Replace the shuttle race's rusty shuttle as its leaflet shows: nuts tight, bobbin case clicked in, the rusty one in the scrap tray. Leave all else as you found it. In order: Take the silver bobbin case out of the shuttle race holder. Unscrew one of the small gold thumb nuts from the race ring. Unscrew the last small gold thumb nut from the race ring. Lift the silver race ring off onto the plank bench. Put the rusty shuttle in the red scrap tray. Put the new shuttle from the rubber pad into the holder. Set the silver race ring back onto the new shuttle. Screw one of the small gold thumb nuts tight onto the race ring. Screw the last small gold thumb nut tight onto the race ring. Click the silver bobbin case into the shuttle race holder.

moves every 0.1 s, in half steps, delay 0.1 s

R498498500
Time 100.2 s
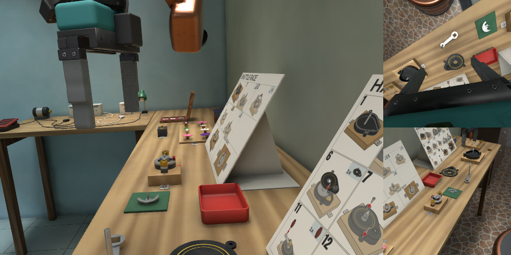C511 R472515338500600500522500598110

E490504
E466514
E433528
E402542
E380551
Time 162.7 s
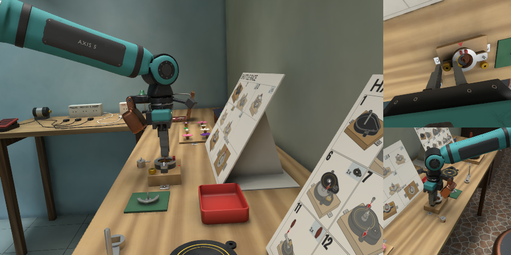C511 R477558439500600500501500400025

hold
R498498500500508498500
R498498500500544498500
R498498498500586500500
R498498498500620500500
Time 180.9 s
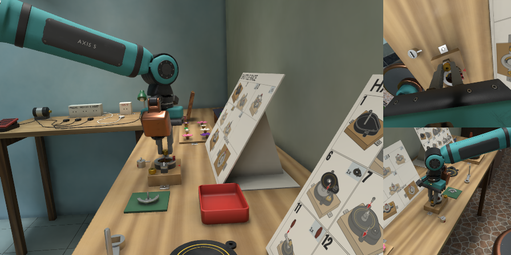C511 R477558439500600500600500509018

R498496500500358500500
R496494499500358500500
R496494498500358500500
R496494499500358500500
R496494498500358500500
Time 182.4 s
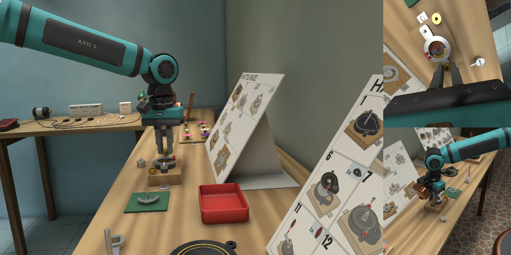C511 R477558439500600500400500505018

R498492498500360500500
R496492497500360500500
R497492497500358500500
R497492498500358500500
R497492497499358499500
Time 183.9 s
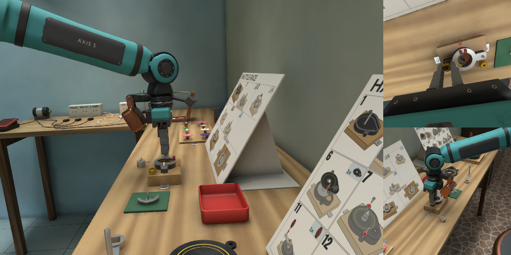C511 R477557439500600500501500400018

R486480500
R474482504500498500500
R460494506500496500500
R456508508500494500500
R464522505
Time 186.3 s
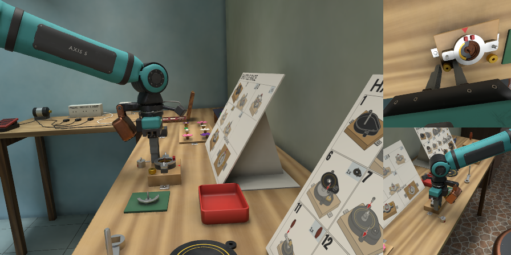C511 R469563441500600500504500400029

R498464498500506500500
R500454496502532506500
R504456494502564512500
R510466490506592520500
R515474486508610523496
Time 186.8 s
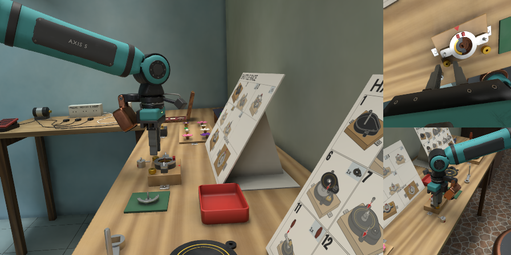C511 R470556440495600502476501403029

R517480484514620523500
R519484483518624523500
R519486481522626519500
R519488482525626515500
R522490481527626510500
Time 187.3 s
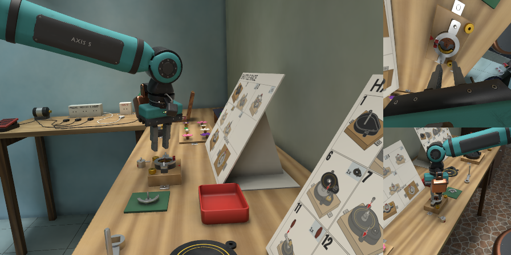C511 R474554437490597523410501456025

R522490482529624505500
R522492481529624500500
R520492480527624495500
R519492481525620490500
R518492483523614486500
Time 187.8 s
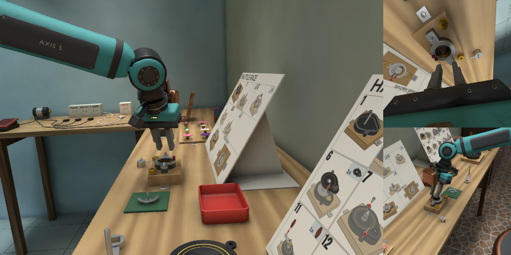C511 R479553433517591539409500541025

R518494486519602485500
R516494487515588483500
R513494488512578484500
R511492491509572484500
R511492491507570483500
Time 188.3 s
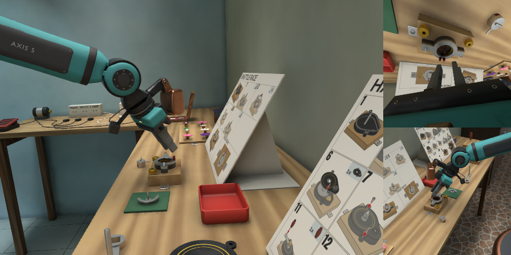C511 R482552431548584527452500587025

R509492491504568484500
R510494491504566485500
R509494492503558484500
R506494493503540488500
R503494496
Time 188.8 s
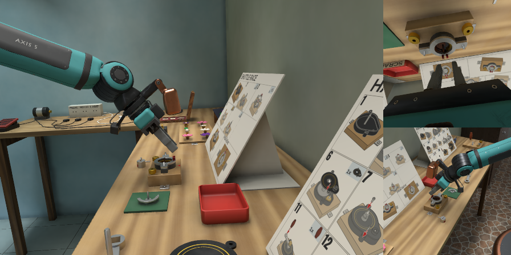C511 R485552429563578505492500600025

hold
hold
hold
R498512500
R496526500
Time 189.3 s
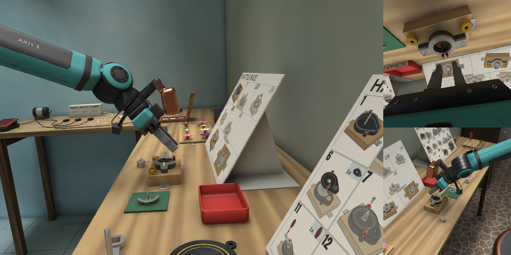C511 R485552429564577503496500600025

R496534500
R498530498
R498520498
hold
hold
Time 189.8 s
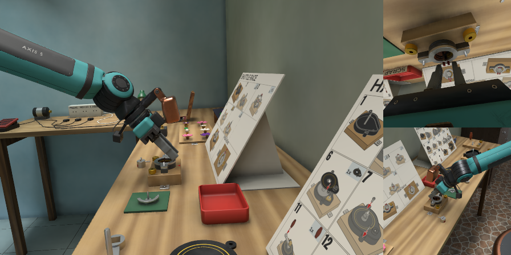C511 R485558429564577503495500600025

R498498498500502500475
hold
R498496500
hold
hold
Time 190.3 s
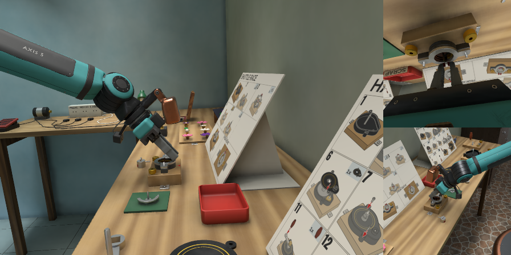C511 R485558429563577502496500600015

hold
R498490498
R498482498
R498472498
R494466500
R482466499
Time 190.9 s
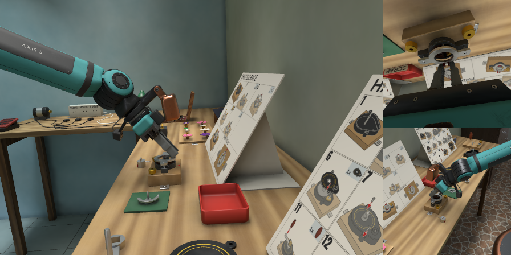C511 R485554429564577503496500600015

R464470497
R438482496
R414494495
R396510494
R392520494
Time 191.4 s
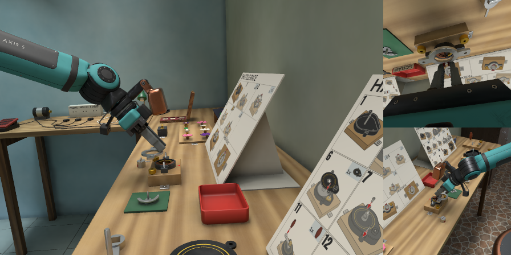C511 R472552428564577502496500600015

R418542495
R450560496
R478564497500500502500
R490556500
R494534500
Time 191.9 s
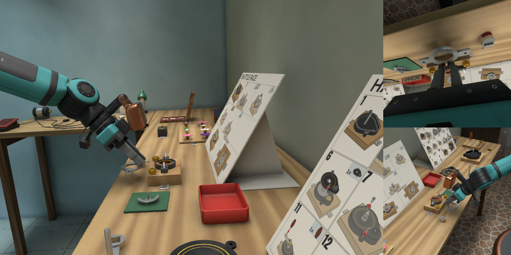C511 R462562428563577502497500600015

hold
hold
hold
hold
R500508498
R500516498
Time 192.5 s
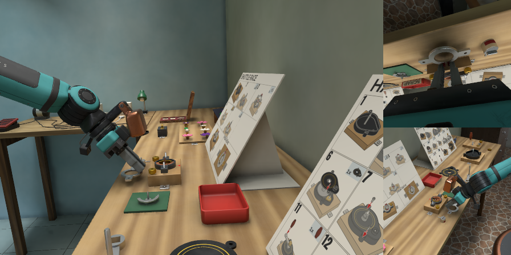C511 R462565428563577502496500600015

R500520498
R498516500498500500510
R498510500
hold
hold
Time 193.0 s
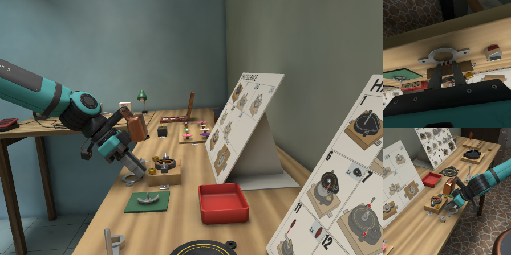C511 R462568428563577502496501600025

hold
R498498498
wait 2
R498482498
R498464498
R498442498
R504430500
R528428501502500500500
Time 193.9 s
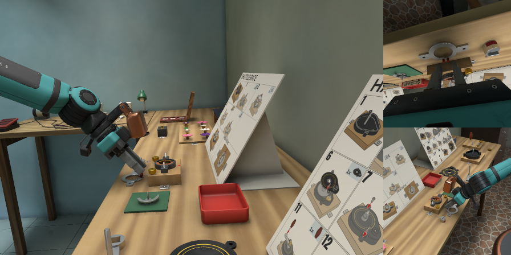C511 R462563428563577502496501600025

R552436502502500500489
R568454502
R572474503
R562488502
R548496500
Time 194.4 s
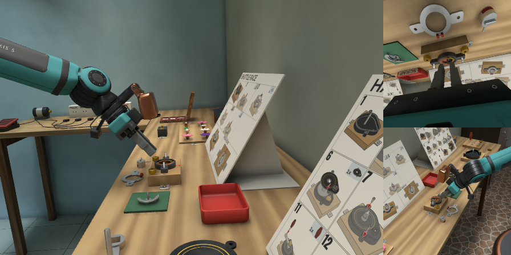C511 R473553428563578502496500600014

R530498499
hold
hold
hold
hold
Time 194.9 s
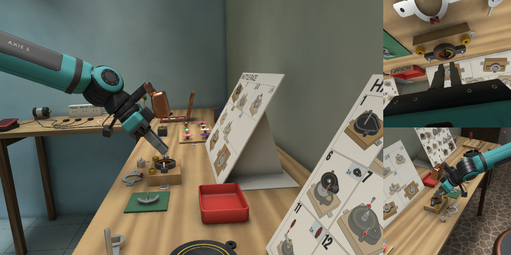C511 R478553429563578502496500600014

R498510498500498500500
R498522498
R498528498
R496526498500498498500
R496516498
R496508500
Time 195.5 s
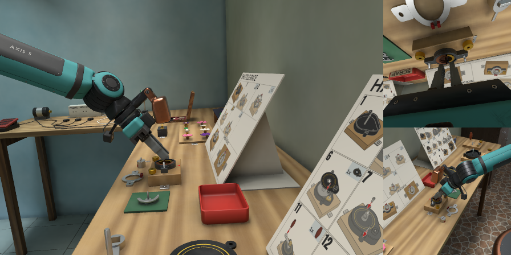C511 R478558428563577503495500600014

R498502500500500500500
R498500500500500500486
hold
hold
R498496498
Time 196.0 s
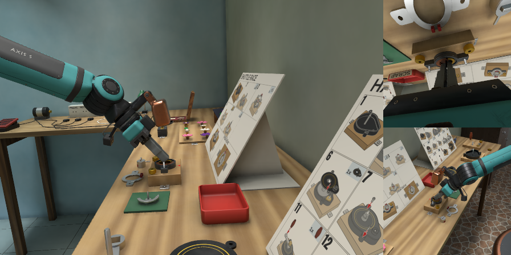C511 R478559429563577503495500600003

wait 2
R498484498
R498470498
R498444498
R500424494
R517414473500498500500
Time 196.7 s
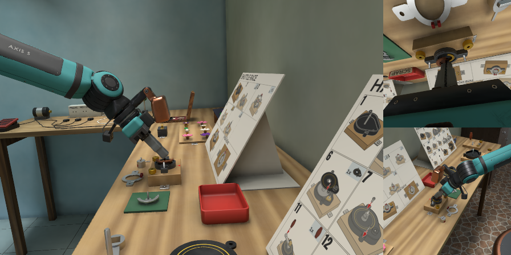C511 R478554428563577503495500600002

R537418444500496500500
R556440415500496500500
R568464398500496500500
R576484387500496498500
R579492383500496498500
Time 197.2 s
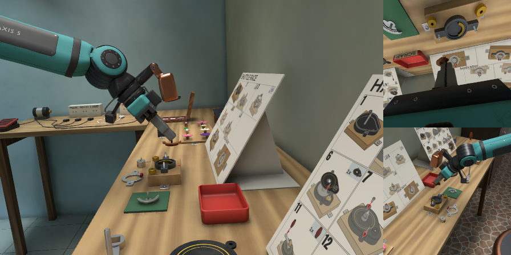C511 R488541415563578505492500600002

R580496382498496498500
R579498382498496498500
R577502383498496498500
R576512387500496500500
R560538410500496500500
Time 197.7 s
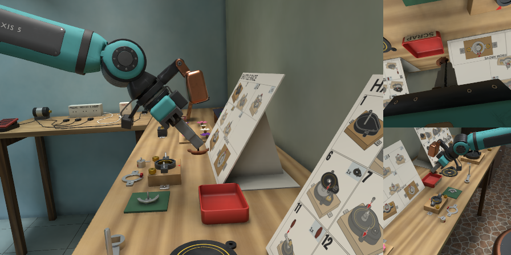C511 R504541392563577507489500599002

R542564436
R520574464498498498500
R508564483498498498500
R501542494
hold
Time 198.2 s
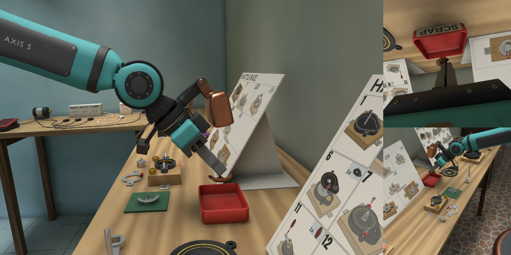C511 R511553381563577508487500599002

hold
hold
hold
R500522500
R500544500
R502556500
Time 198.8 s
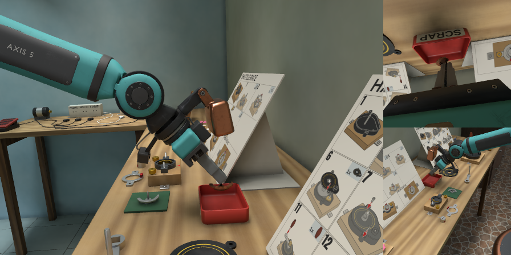C511 R512557381563577508487500599002

R500552502
R500538502502500500500
R500528502502500500512
R498516500
hold
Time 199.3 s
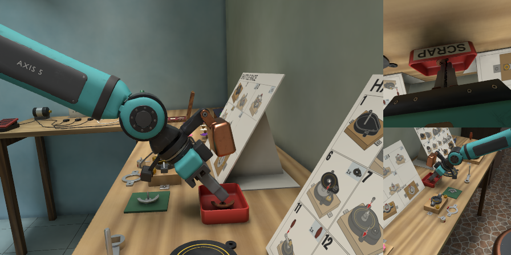C511 R512566382563577509487500599014

hold
hold
hold
hold
R498484500
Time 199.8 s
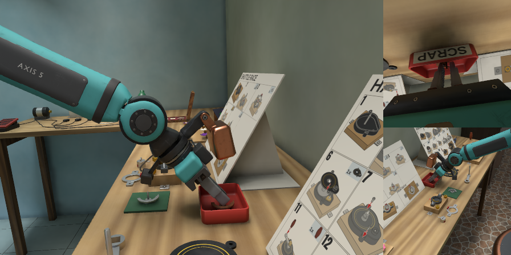C511 R512567381563577509487500599014

R498464500500498500500
R498432500500494500500
R494406499500490502500
R481386503500484502500
R462386508500480502500
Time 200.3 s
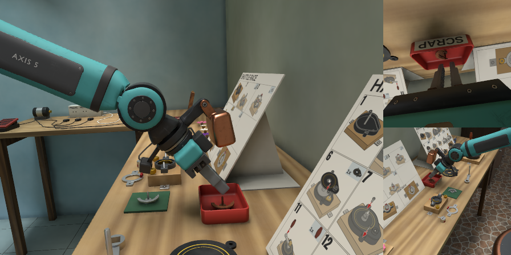C511 R512556382562577511483500599014

R426412517500478502500
R392446526500476502500
R368474533500476502500
R357490536499476502500
R358504536499476502500
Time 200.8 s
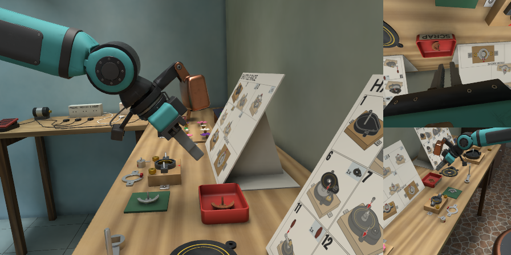C511 R494543386559578520468500595014

R365520533499476502500
R398552524501478503500
R436580516501480503500
R470588508501482503500
R487576504499486502500
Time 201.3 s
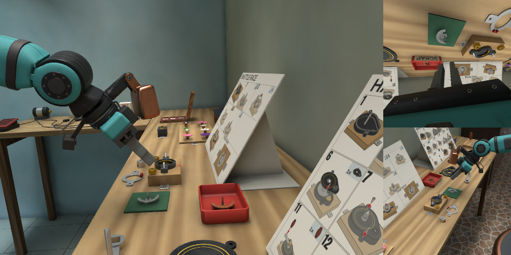C511 R473551391554579529454500589014

R493546501
hold
hold
hold
hold
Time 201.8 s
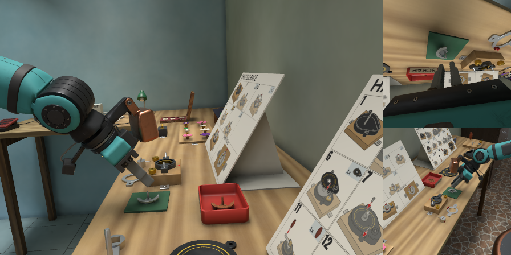C511 R472559392553579531449500586014

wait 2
R499514502
R499528502
R499536502
R497532501
R497520501
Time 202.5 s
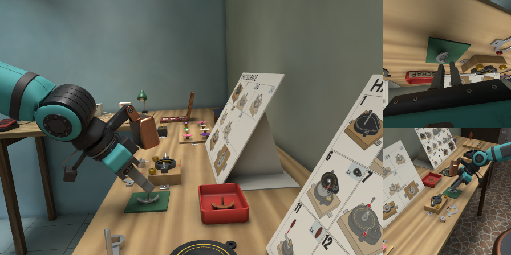C511 R472564392553579531449500586014

hold
R498504499
R498500499499500502486
hold
hold
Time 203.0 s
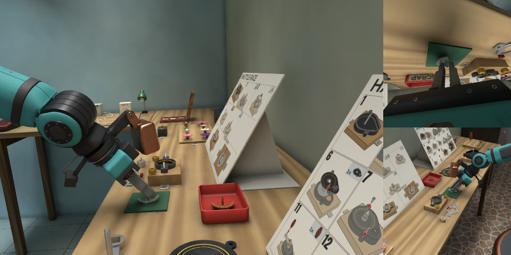C511 R472566392552580530449500586003

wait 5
R499498502
hold
hold
hold
R497470501501502498500
R497440501501504498500
R497402501500510500500
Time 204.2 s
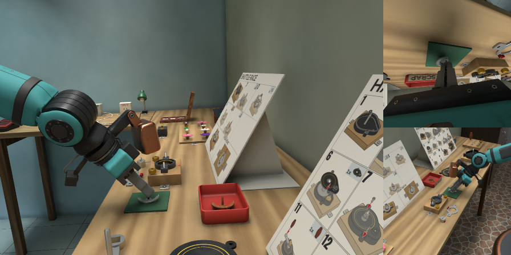C511 R472564392552580530450500586003

R500386507500514500500
R505404540500518500500
R513438577500520500500
R517474609500520500500
R522494625500520500500
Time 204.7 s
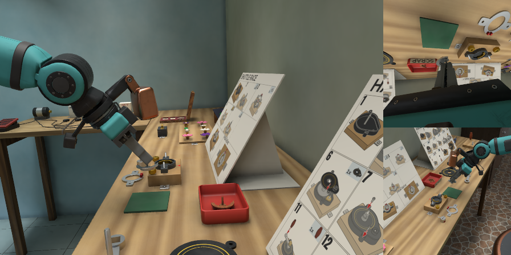C511 R473547399555580524460500591003

R521506630500520500500
R519510628501520498500
R515522612503518499500
R512532586503516499500
R507540554502512501500
